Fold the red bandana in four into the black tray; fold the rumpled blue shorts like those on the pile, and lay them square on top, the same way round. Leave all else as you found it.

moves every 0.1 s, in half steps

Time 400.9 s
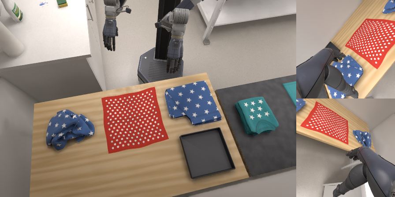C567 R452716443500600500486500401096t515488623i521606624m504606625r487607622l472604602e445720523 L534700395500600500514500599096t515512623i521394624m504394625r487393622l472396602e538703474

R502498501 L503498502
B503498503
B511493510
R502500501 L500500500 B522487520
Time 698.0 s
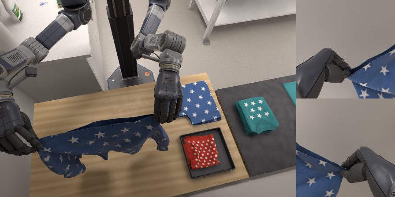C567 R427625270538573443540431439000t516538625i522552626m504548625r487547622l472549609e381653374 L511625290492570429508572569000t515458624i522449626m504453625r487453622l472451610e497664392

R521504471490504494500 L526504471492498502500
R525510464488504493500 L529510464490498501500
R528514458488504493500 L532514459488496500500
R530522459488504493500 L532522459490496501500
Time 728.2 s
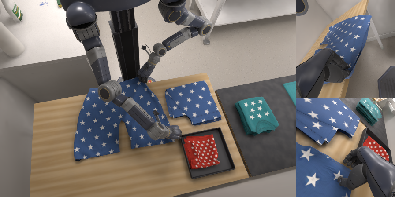C567 R538760309495600499597505523042t515519624i521575625m504575625r488576621l472577609e456696348 L494758400488598487566517573000t515458624i522448626m504452626r487453622l472451610e586699461

R497516501
R496514503
R495516502
R495514502
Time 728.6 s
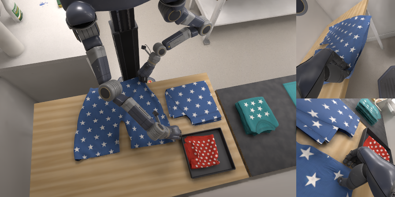C567 R538761310496600499597504523041t515518624i521574625m504574625r488575621l472577609e457696349 L494758401488598487566517573000t515458624i522448626m504452626r487453622l472451610e586699461

R495512502i500502501m500502501
R495510502
R495508502
Ri500503501
Rm500502501
R496508503
Ri500503501
R496508503
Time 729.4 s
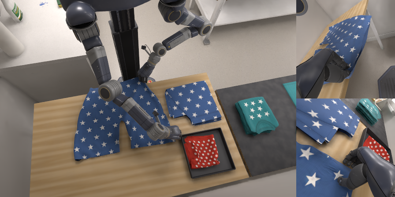C567 R538761309496600499597504523041t515518624i521574626m504575626r488576621l472577609e457696349 L494758401488598487566517573000t515457624i522448626m504452626r487453622l472451610e586699461

Rm500502500
Ri500504500m500502500
Rm500502500
R496508503500500500500t500505500i500495500m500495500r500495500l500494500
R495508502500500496500i500496500
R494508503501500494500t500505500i500495500m500495500r500495500l500494500
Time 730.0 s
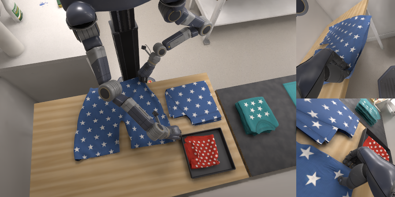C567 R538761309498600499597502523036t515521624i521573626m504572625r488572621l472573609e456697349 L494758401488598487566517573000t515457624i522448626m504452626r487453622l472451610e586699461

R492508502501500494500t500504500i500494500m500495500r500496500l500495500
Rt500504500i500495500m500495500r500496500l500495500
R496508503t500504500i500495500m500495500r500496500l500495500
R498506503t500505500i500495500m500495500r500496500l501495500 L500500500
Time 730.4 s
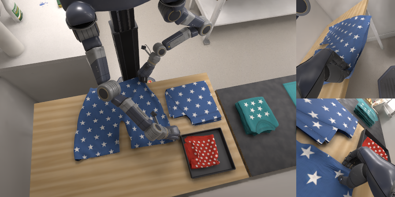C567 R538761309501600500597500523028t515523624i521566625m504566625r488567621l472566609e455698349 L494758401488598487566517573000t515458624i522448626m504452626r487453622l472451610e586699461

Ri500495500m500495500r500496500l501495500
Rt500506500i500494500m500495500r500496500l500495500
R496506503t500501500i500494500m500495500r500496500l500496500
Ri500494500m500494500r500496500l500496500
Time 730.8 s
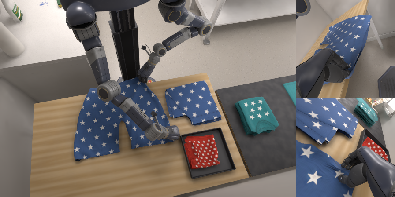C567 R538761309500600500597500523020t515525625i521559626m504560626r488562621l472560609e455698349 L494758400488598487566517573000t515458624i522448626m504452626r487453622l472451610e586699461

R498504503i500494500m500494500r500496500l500495500
Ri500493500m500494500r500495500l500495500
R496506503i500493499m500494500r500495500l500495500
Ri500492498m500494499r500495500l500495500
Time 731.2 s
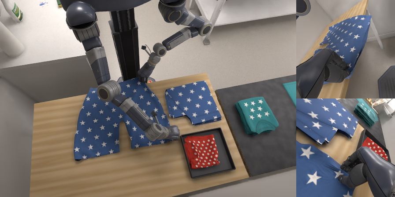C567 R538761310501600500597499523014t515524625i521552626m504553626r488556621l472554609e455698349 L494758400488598487566517573000t515457624i522448626m504452626r487453622l472451610e586699461

Rm500494499r500495500l500495500
Rt501513497i499495498m500497498r500493500
Rt502530491i498488494m501494496
Rt505542482i497481490m501491495
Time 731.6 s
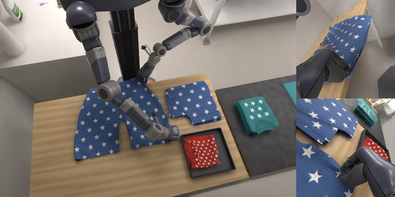C567 R538761310501600500597499523000t515532623i520547624m504547624r488548622l472549609e455698349 L494758400488598487566517573000t515458624i522448626m504452626r487453622l472451610e586699461

Rt505539481i498479489m501491495
hold
R497504501t505537481i497477488m502490495
Rt505538480m503489495
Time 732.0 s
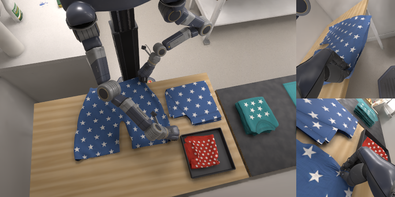C567 R538761309501600500597499523000t516535623i521547625m503546624r488547621l472549609e455698349 L494758400488598487566517573000t515458624i522448626m504452626r487453622l472451610e586699461

R496502503t505539480
R495498502 L497496501
R495492502 L497494501e494502506
R493482501498500499500 L495490502501502498500e492504509
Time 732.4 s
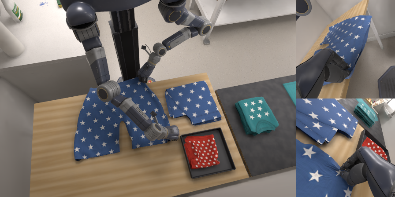C567 R537760309501600500597499523000t516535623i521548625m503546625r488547621l472549609e454699349 L494757400489599487566517573000t515457624i522448626m504452626r487453622l472451610e586700462

R492472502 L495488502499504497500
R492468502497502501500t505539479 L495486502
R493468501497502501500 L495486502499502497500
R494470499497500498500 L495488502501502498500e497506498
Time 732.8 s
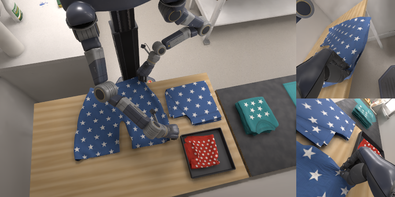C567 R536753309501600498598500522000t516535623i521548625m503546625r488547621l472549609e450699349 L493754400490599487568516571000t515457624i522448626m504452626r487453622l472451610e585700462

R493476501 L495490502501502498500e494506506
R495484502 L497492501e493504508
R497490501499500502500 Le497502505
hold
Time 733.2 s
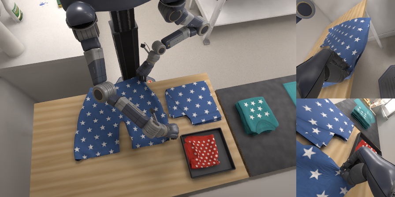C567 R535750309501600497597500522000t516536623i521548625m503546625r488547621l472549609e449699348 L493753400490599488568516571000t515457624i522448626m504452626r487453622l472451610e584701463

hold
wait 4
R500498500
hold
hold
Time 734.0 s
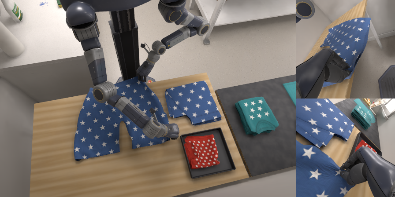C567 R536750309501600497597500522000t516536623i521548625m503546625r488547621l472549609e449699348 L493753400490599488568516571000t515457624i522448626m504452626r487453622l472451610e584701463

hold
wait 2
R493490501 L495494502500502500500
R488482500 L490488501499504497500
R480472498498500499500 L484480500500506496500
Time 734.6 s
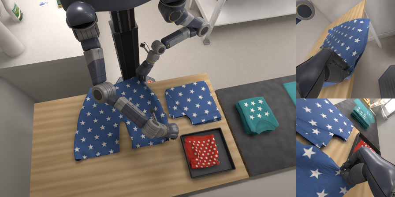C567 R534748309501600497597500522000t516536623i521548625m503546625r488547621l472549609e448699348 L492751400491599488570515570000t515457624i522448626m504452626r487453622l472451610e583702462

R472462496 L478474499500506496500e480526487
R463454496498502499500 L474468497499508493500e463538493
R459448495498502499500 L470464497499510493500e453544494
R456446493497502498500 L470464497500510491500e447546489
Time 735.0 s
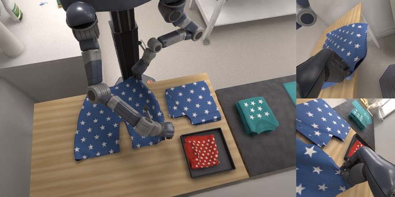C567 R526738307502600495598499521000t516536623i521548625m503546625r488547621l472549609e441700347 L486744399495599488575512565000t515457624i522448626m504452626r487453622l472451610e576709460

R454446492 L466464495500512491500e444548478
R453448494497500501500 L466468495499512493500e440544471
R454448492496500500500 L467468498498512492500e436542475
R452450491496502500500 L467468498499512493500e427540479
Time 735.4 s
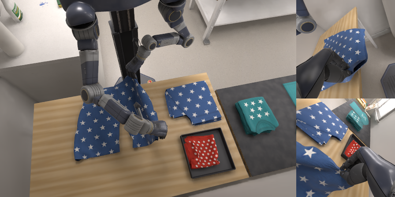C567 R516726305503600492598499520000t516536623i521548625m503546625r488547621l472549609e434700346 L479737397500599487581507558000t515457624i522448626m504452626r487453622l472451610e563719455

R451450493 L465470497500512491500e422536475
R451450493496500500500 L465472497500512491500e423530470
R449452492494500499500 L466472495499512493500e425524470
R448456491496500500500 L466474495499512493500
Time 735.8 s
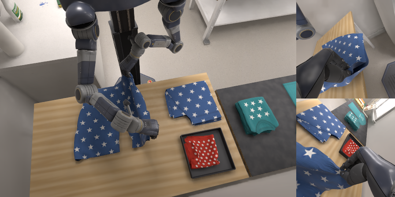C567 R505716303503599488598499520000t516536623i521548625m503546625r488547621l472549609e427698345 L472731396505599487586503551000t515457624i522448626m504452626r487453622l472451610e547726448

R448456491496500500500 L463474496499512493500
R446460490494502499500 L462476495497514494500
R443464491494502499500 L461478496494514494500
R440468492496500500500 L461480496491514495500
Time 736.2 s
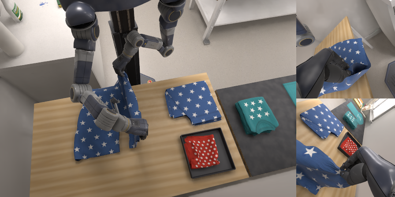C567 R493708300504599484598499519000t516536623i521548625m503546625r488547621l472549609e421698345 L463726394508598484591500542000t516457624i522448626m504452626r487453622l472451610e532728442

R439472491495500497500e461494504 L458482497489514496500
R437474490493502496500 L456484496487514495500
R435476489496502495500 L456484496485514494500
R436480492497502494500 L456488496484514496500
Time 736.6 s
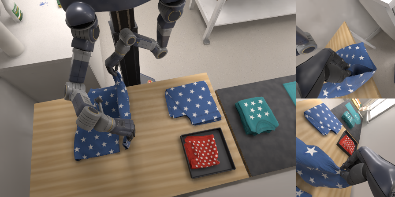C567 R479703297508598480598496518000t516536623i521548625m503546625r488547621l472549609e413697347 L454723392510596473595499532000t516457624i522448626m504452626r487453622l472451610e522728438

R434486491495502493500 L456492496486514497500
R435494489493502492500 L458496497492514498500
R435502489495500493500 L459500495496516500500
R435514489495500493500 L460508494500518500500
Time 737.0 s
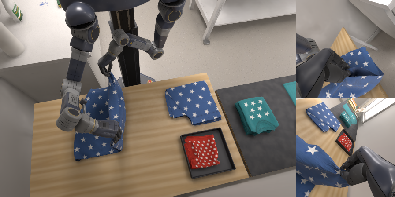C567 R464702294513596476598491518000t516536623i521548625m503546625r488547621l472549609e406700352 L444722390508594466598499521000t516457624i522448626m504452626r487453622l472451610e515726436

R437522490496500491500 L462514495500516500500
R441528490496498491500 L465518497500516500500
R443532491496498491500 L465520497501516498500
R443534491496500491500 L468522496499516497500
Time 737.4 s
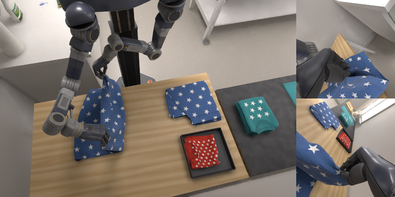C567 R451709291521594474597484519000t516536623i521548625m503546625r488547621l472549609e402704358 L436727389505594466600497509000t516457624i522448626m504452626r487453622l472451610e512725434

R443536491496500491500e482510524 L468522496498514499500
R443536491498500492500 L468522496500514500500
R445536492498502492500 L468522496501514498500
R446538490497502494500 L470522497501514498500
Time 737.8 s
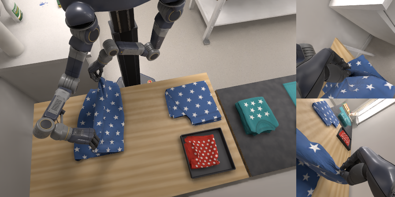C567 R440716289527592472596478518000t516536623i521548625m503546625r488547621l472549609e399706363 L429731387503594466600496499000t516457624i522448626m504452626r487453622l472451610e509724432

R448540491498502495500 L471522498500514500500
R449542492498504495500 L472522496498514499500
R452542491498504495500 L474522497498512499500
R458538493497504496500 L478522499500510500500
